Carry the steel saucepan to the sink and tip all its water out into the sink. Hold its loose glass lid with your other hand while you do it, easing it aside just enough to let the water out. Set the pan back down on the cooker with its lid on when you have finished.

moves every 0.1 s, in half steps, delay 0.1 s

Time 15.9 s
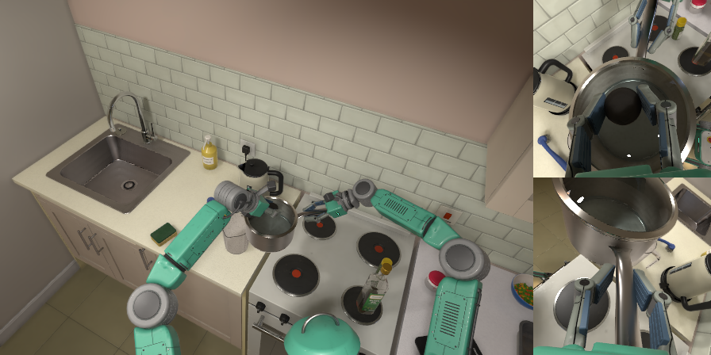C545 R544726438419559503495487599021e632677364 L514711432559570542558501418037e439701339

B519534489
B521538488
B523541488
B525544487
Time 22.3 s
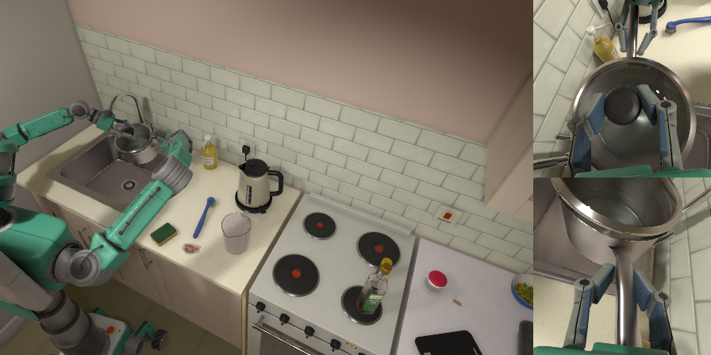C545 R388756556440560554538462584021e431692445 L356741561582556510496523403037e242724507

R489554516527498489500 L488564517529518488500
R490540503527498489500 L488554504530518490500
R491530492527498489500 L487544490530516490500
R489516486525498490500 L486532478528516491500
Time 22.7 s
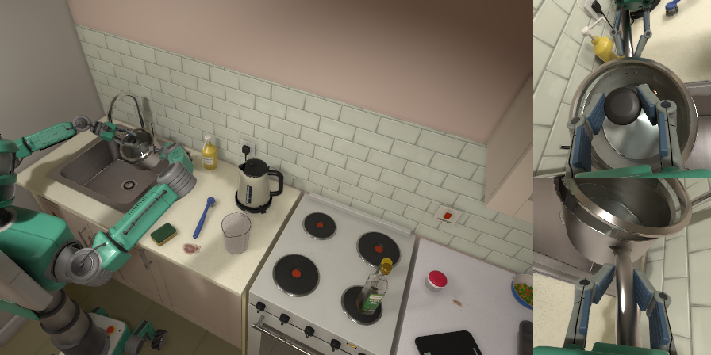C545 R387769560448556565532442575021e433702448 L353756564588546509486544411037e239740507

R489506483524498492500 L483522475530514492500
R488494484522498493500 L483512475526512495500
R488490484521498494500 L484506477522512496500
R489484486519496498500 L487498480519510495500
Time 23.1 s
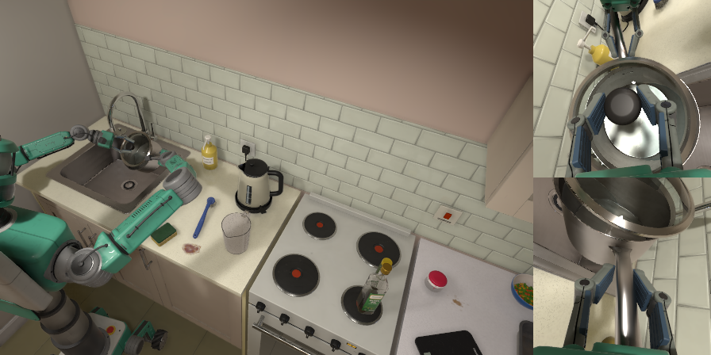C545 R385772558454550573524428565021e438706446 L351762560591540509481562424037e233749505

R490482487517496499500 L488496484519508495500
R490480487516498498500 L489492483518508497500
R489480486516500498500 L489492483515506496500
R489478486516500498500 L489492483516506495500
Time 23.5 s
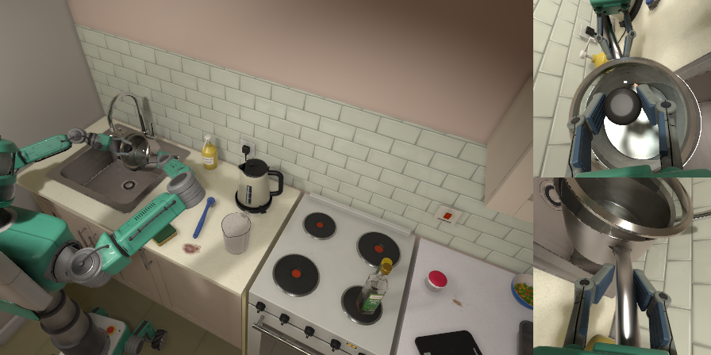C545 R384770556456545578518420557021e441708444 L349762557593536508478572434037e229753504

R489480486516498498500 L488492484518506497500
R487480487516498498500 L489492483516506498500
R489482486516500498500 L489492483518506497500
R488482484516500498500e497498502 L489494483518506497500
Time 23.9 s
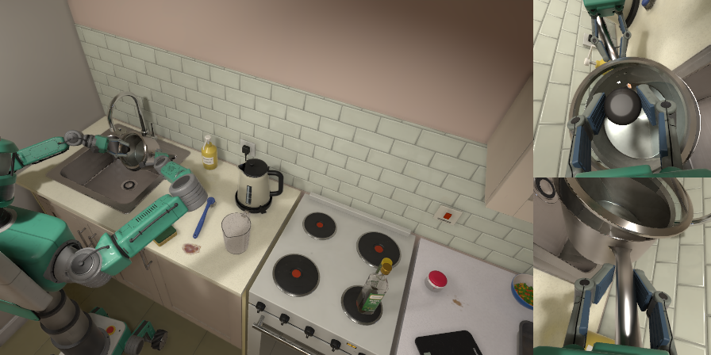C545 R382768554458540582513414549021e443709442 L347762555594533508477579444037e226755503

R489480486516498498500e497498502 L488494484518506497500
R485480487515498496500e507518500 L488494484518504497500
R491484485515500496500e512528499 L489496483519504498500
R488480484516500498500e513530497 L489496483517504499500
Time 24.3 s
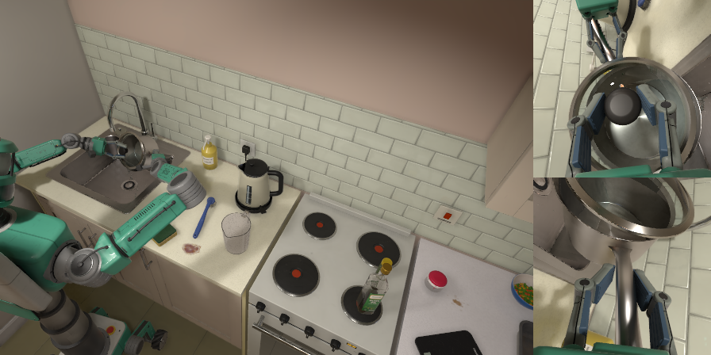C545 R381766551461535585508409541021e442706442 L345762552595530509476586456037e223758502

R488482484516500498500e513532497 L489496483516504498500
R488484484515498496500e510530500 L489496483518504497500
R487484483515498496500e510530500 L489498483519504498500
R488484484518500497500e510528500 L491498485519504498500
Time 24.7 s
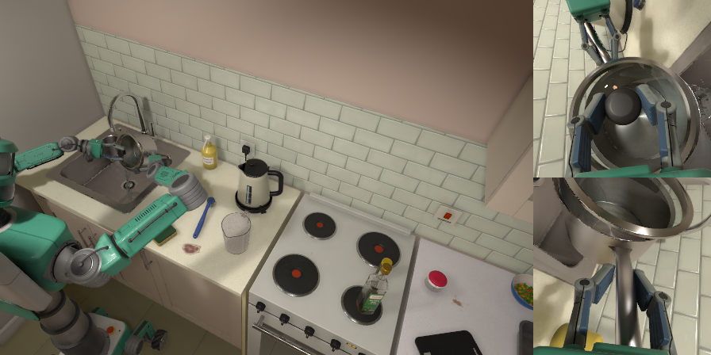C545 R379764549463530588502406533021e443707441 L343763549595528509476592468037e219760500

R488486484518498497500e508528501 L489496483516504498500
R489486483515498496500e509522498 L489498483516504498500
R489486483515500496500e506522501 L489498483519504498500
R487486483515500496500e505526504 L491500485519502498500
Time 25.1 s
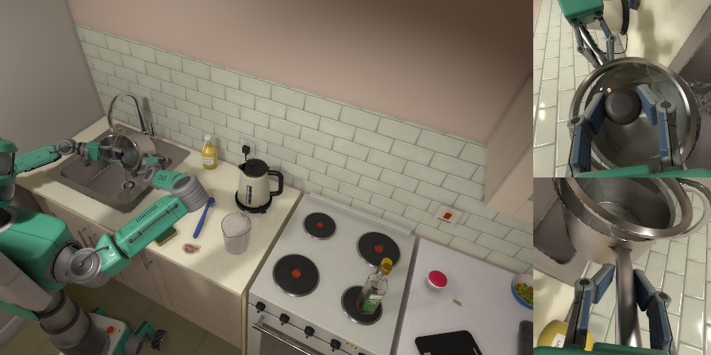C545 R377763546464524590496403524021e444708440 L341764547596526510476595480037e216762499

R487488483515500496500e507526502 L491498485519502498500
R489488483516500495500e506520501 L491500485519502498500
R488490484516498495500e504520502 L489502483517502499500
R488490484516498495500e504520502 L491500485517502499500
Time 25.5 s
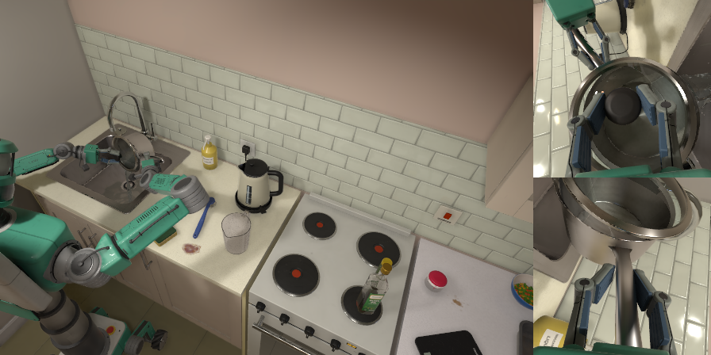C545 R375762543466517592490402515021e445709440 L339766544596524512476597493037e213764497

R487490483516500495500e502522506 L491498485519502498500
R488492481516500495500e502522506 L489502483520502497500
R487490480518500494500e501518504 L488504481523500497500
R483492475521500491500e500524507 L489508479524500499500
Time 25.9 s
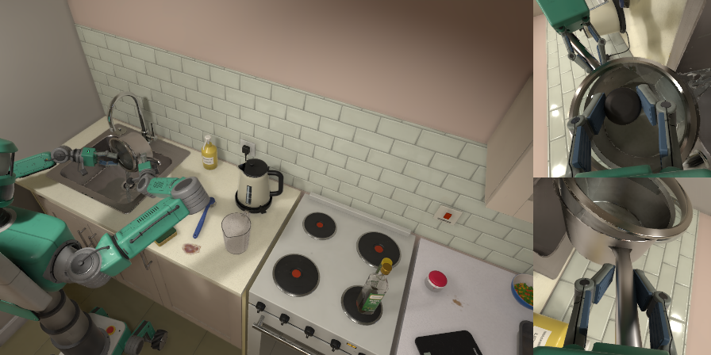C545 R373761540467510594484401505021e445711440 L337767541597522514477597507037e210766495

R480492475523500490500e499520508 L489508479529500498500
R481492472526498488500e497524510 L486512478534500499500
R480498470526500485500e499526511 L484518477534498499500
R481496472526500488500e497524512 L487512477532498498500
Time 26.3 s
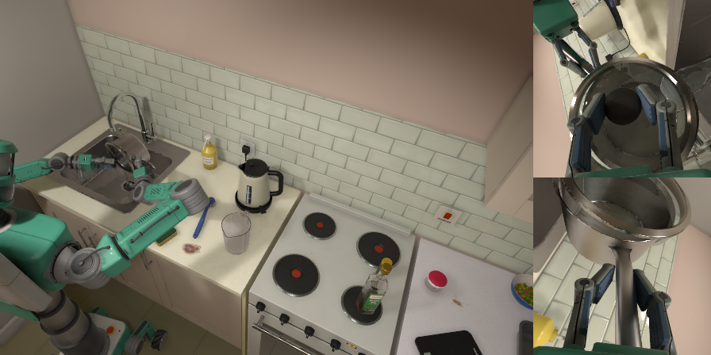C545 R369761535467499594473404490021e445714442 L335771538597517519478593529037e206769492

R480498475523500490500e491522515 L490512477527498499500
R487500480515500493500e495518509 L492508483520498500500
R491496489510500497500e499512506 L497502490513498497500
R498492494507500500500e500508503 L500494493
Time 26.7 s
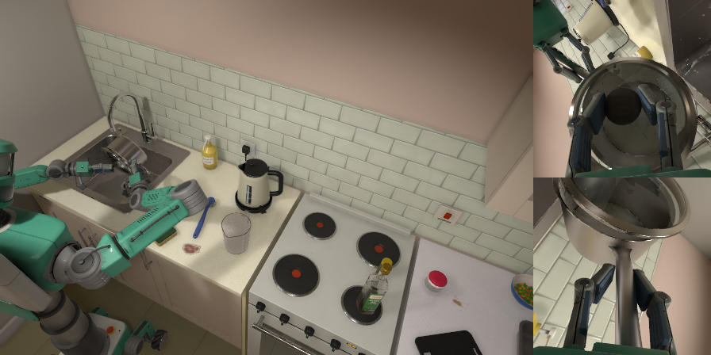C545 R366762531467491594466409479021e443718444 L332774535596513523478587544037e202772489

R499496496506500501500e500506503
Re500506503
Re500506503
Re500506503
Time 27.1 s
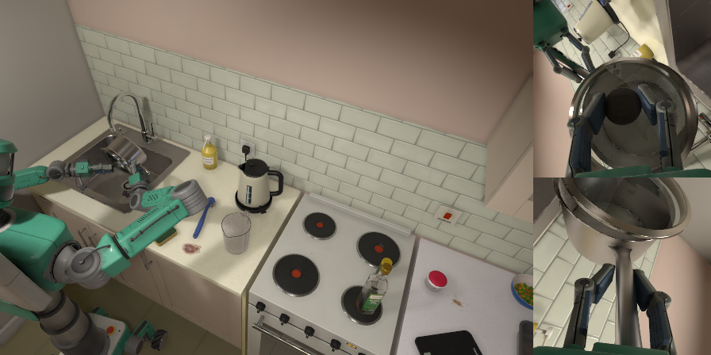C545 R366762531467490594465409477021e443718444 L332774535596512524478586545037e202773488

Re500506503
Re498506501 L502494493
Re500506500 L504492492
Re501506502
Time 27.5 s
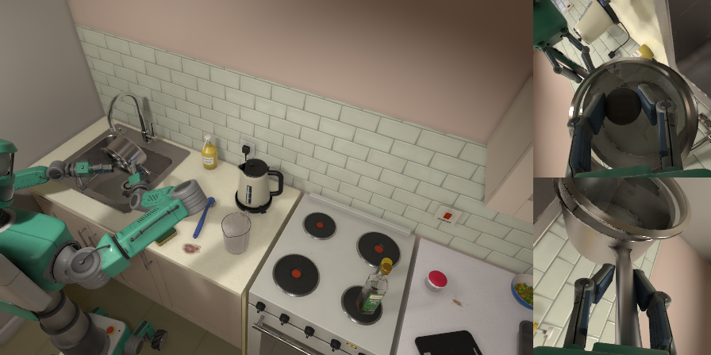C545 R366762531467490594465409478021e443718444 L333775535596512524478586545037e202773488

Re501506502 L501492492503500500500
Re501506502
Re501506502 L501494494
Re501508502
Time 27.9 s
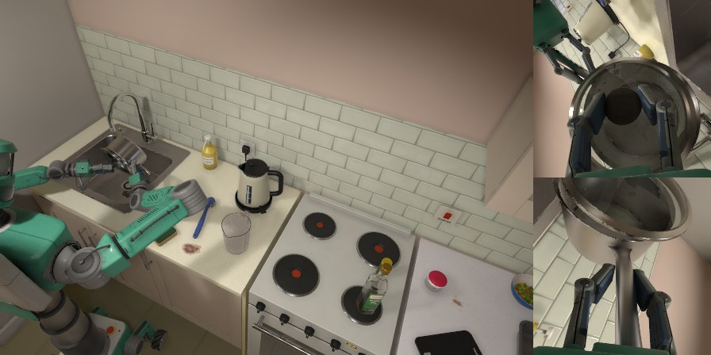C545 R366762531467490594465409478021e443718444 L333774534596513524478586546037e203773488

Re501508502
Re500506500
R501492502501500504500e504504499 L502490496496500498500
R505490506496500508500e503500498 L504484499489502499500
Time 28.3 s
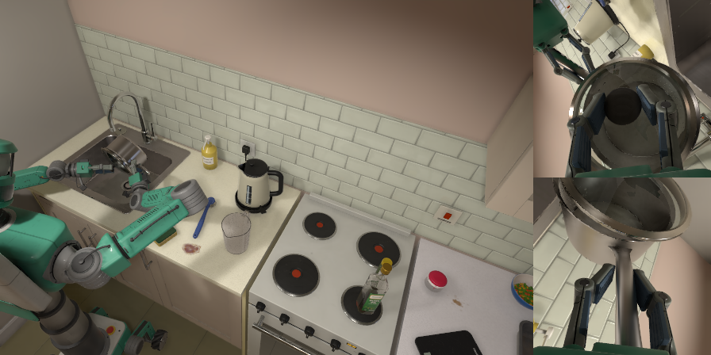C545 R366762531467490594465409478021e443718444 L333774534596513523478586545037e203773488

R513488513490500513500e505492494 L508478507480502500500
R516488521484500515500e507492492 L511474511473502501500
R520486525481500517500e504486492 L514468515469502499500
R521490524482502519500e505492494 L515470516467502500500
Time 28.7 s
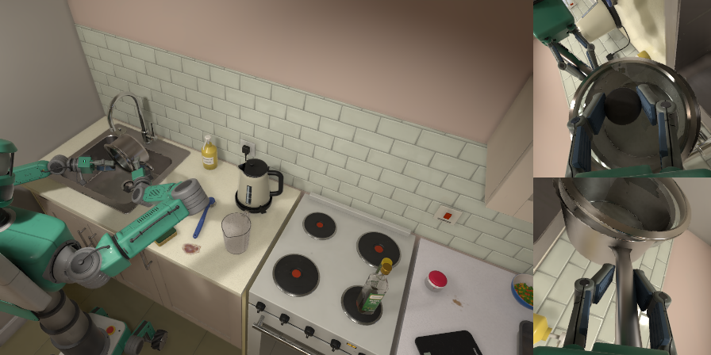C545 R369761535467500594473404490021e444715442 L335771537597517519478593529037e205770491

R521494524481502517500e505494494 L513474517466500501500
R520492525481500517500e502492496 L513472517466498498500
R518498524481500517500e502496496 L513480517466498498500
R518498524482502519500e500500500 L513478520469496499500
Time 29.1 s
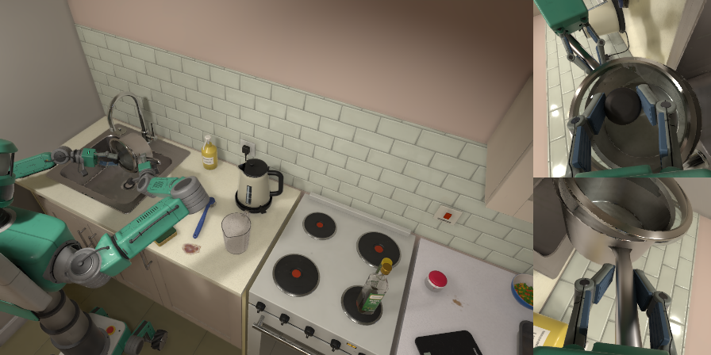C545 R374762541466514593484402509021e445710440 L339767542596523513477597502037e210766495

R517500522480502520500e500506503 L516478521467496500500
R517502522479500519500e500506503 L516480521467494500500
R519504521479500519500e496506505 L516484521467494500500
R516506521480500520500e495508509 L516486521467492500500
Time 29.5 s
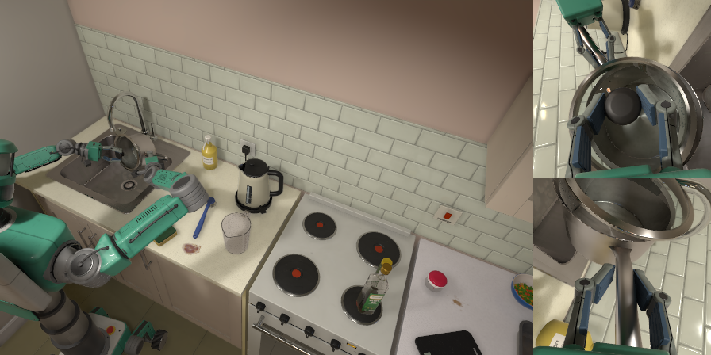C545 R378763547463527589497404528021e444708440 L342764547596527510476594476037e217762499

R515506519482502519500e494512512 L516486521468492502500
R513508517481502517500e493514513 L515486519468490502500
R512510516479500519500e491514515 L515492519467490503500
R509512515479500519500e489514516 L514492522470488503500
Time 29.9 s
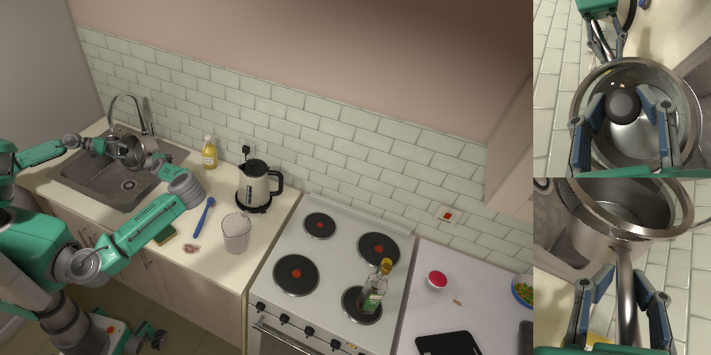C545 R382767552459538583509411545021e443706441 L346762553595531509477584450037e223758502

R511514514479502519500e489518519 L514492522470488503500
R510514513477502520500e487520520 L513494520470486503500
R510508513479502521500e483516521 L513490520470486503500e540474509
R509500511481500522500e476508521 L515482519469486506500e543474513
